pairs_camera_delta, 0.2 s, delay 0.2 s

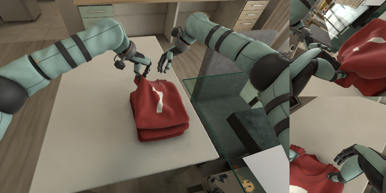R 80 -117 580, -33 93 14, -39 -27 88, 30, tips 12 18 104, 18 61 105, 4 61 105. L -10 -78 521, -5 64 77, -92 26 -28, 3, tips 14 -27 106, 18 -43 106, 4 -43 106. Base. Head -8 38. Camera 503, 3 -63 -77

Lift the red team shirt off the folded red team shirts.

R: position x=-21 y=+9 z=-9 rotation rx=-4.5 ry=-7.4 rz=-1.4 grip=+1 thumb thumb_x=+0 thumb_y=+0 thumb_z=+0 index index_x=+0 index_y=+0 index_z=+0 middle middle_x=+0 middle_y=+0 middle_z=+0 | L: position x=+0 y=+0 z=+0 grip=-3 thumb thumb_x=+6 thumb_y=-45 thumb_z=-29 index index_x=-4 index_y=+30 index_z=-18 middle middle_x=+1 middle_y=+16 middle_z=-10 | base forward=+0 left=+0 turn_left=+0.0
